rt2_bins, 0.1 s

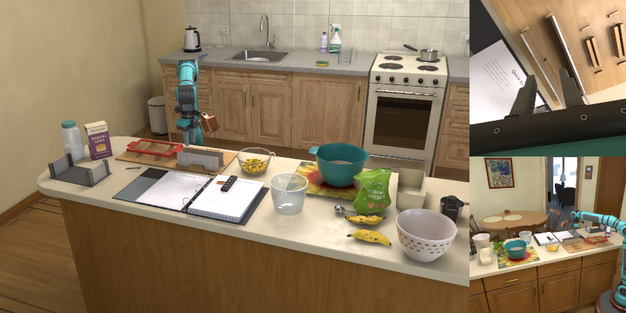R 586 357 1042, 1 -1 -100, -99 11 -1, 34. Base. Camera 2072 1459 1851, -78 -45 -44, -49 87 -4

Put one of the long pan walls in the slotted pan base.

0 121 135 125 129 128 135 176 128 128 128
